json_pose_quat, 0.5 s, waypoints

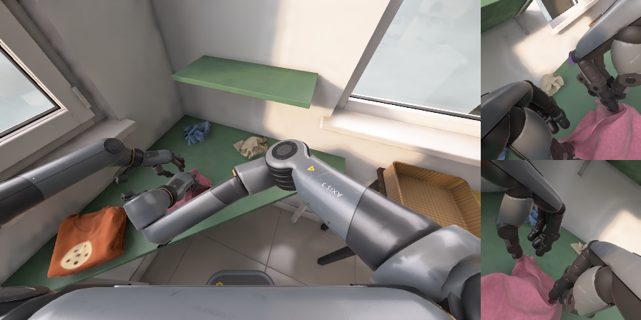R 427 206 875, 23 2 -97, 90 -39 20, 0, tips 11 52 119, 23 46 123, 6 68 123, -13 53 119. L 497 258 880, 4 -27 -96, -50 83 -25, 21, tips 17 -29 123, 25 -64 125, 6 -68 124, -14 -67 122. Base. Head 0 50. Camera 127 0 1407, 64 0 -77, 0 -100 0
{"right": {"position": [0.427, 0.206, 0.875], "rotation": [0.055, 0.826, 0.551, 0.103], "gripper": 0.000, "thumb": [0.011, 0.052, 0.119], "index": [0.023, 0.046, 0.123], "middle": [0.006, 0.068, 0.123], "ring": [-0.013, 0.053, 0.119]}, "left": {"position": [0.497, 0.258, 0.880], "rotation": [0.018, 0.257, -0.957, 0.136], "gripper": 0.021, "thumb": [0.017, -0.029, 0.123], "index": [0.025, -0.064, 0.125], "middle": [0.006, -0.068, 0.124], "ring": [-0.014, -0.067, 0.122]}, "base": [0.000, 0.000, 0.000], "head": [0.001, 0.881]}

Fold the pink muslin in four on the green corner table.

{"right": {"position": [0.430, 0.200, 0.884], "rotation": [0.068, 0.817, 0.563, 0.109], "thumb": [0.020, 0.067, 0.111], "index": [0.022, 0.032, 0.117], "middle": [0.006, 0.064, 0.122]}, "left": {"position": [0.496, 0.265, 0.891], "rotation": [0.009, 0.261, -0.951, 0.163], "gripper": 0.036, "thumb": [0.017, -0.021, 0.124], "index": [0.026, -0.073, 0.124], "middle": [0.006, -0.072, 0.124], "ring": [-0.015, -0.074, 0.122]}, "base": [0.000, 0.000, -0.001]}
